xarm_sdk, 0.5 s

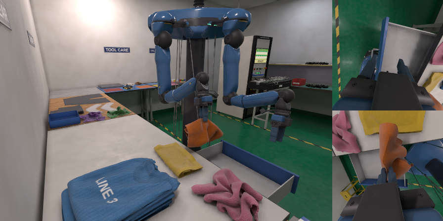R 330 37 959, 30 7 -95, -73 -63 -27, 8. L 385 398 882, 22 -14 -97, 61 -76 25, 60. Base. Camera 1220 -73 1278, -95 -11 -29, -11 99 -1
right.set_servo_cartesian([330.5, 36.8, 959.2, -164.2, -7.9, -51.6])
right.set_gripper_position(76)
left.set_servo_cartesian([385.1, 398.0, 881.6, 165.7, -4.8, 39.9])
left.set_gripper_position(538)
base.move(0.0, 0.0, 0.0)

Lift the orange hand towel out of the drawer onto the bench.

right.set_servo_cartesian([335.3, -67.5, 964.4, -165.5, -10.7, -51.8])
right.set_gripper_position(50)
left.set_servo_cartesian([384.8, 397.9, 881.7, 165.7, -4.9, 39.9])
base.move(-0.1, 0.2, 0.0)
